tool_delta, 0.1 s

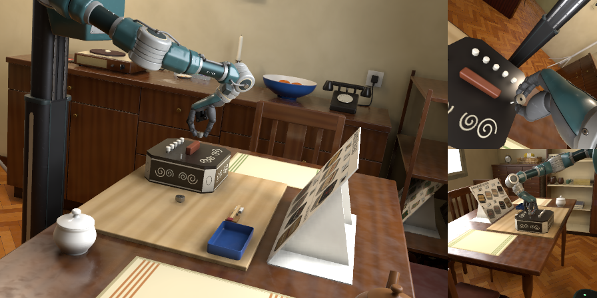R -21 423 1598, 0 100 0, -97 0 23, 17, tips 13 30 124, 24 62 125, 7 63 125, -10 43 56, -22 42 51. Base. Camera 1321, 4 28 96, 99 -13 0

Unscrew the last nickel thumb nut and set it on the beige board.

R521490479500500529485t503517495i498491497m500493497r500500500l501499500 B500500500
